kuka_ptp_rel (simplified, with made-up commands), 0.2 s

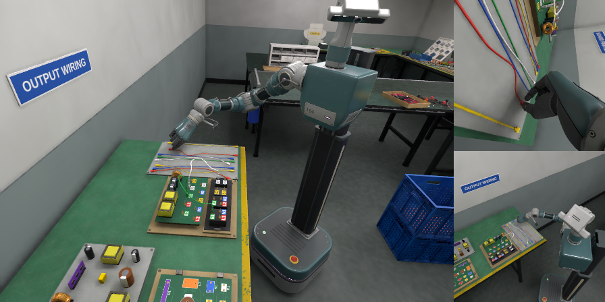R joints -10 51 12 110 48 -50 -49, 514 -414 833, 45 -46 -77, 72 69 0, 0, tips 15 38 124, 17 56 125, 6 44 74, -10 40 66, -22 39 59. Torso joints 653. Base. Camera 942 457 1425, -55 -64 -54, -78 62 5

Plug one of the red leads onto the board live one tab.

PTP_REL {A1 0.98, A2 0.02, A3 -1.06, A4 -2.07, A5 0.59, A6 1.16, A7 -1.20}
